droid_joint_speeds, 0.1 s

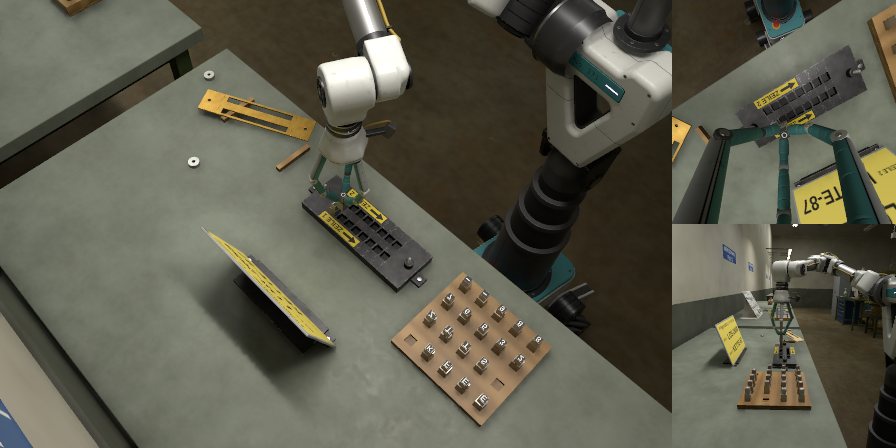R joints 127 46 -114 124 109 -78 32, 495 -157 105, 0 1 -100, 77 64 0, 12, tips 0 -13 199, 10 6 199, -10 6 199. Torso joints 306. Base. Camera 878 383 1090, -29 -43 -85, -83 56 0

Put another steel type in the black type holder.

[-0.06, 0.01, -0.08, 0.04, -0.12, 0.09, 0.03, 1.00, 0.000, 0.000, 0.000, 0.009, -0.010, -0.001, -0.002, -0.014, 0.006, -0.002, 0.000, 0.000, 0.00]
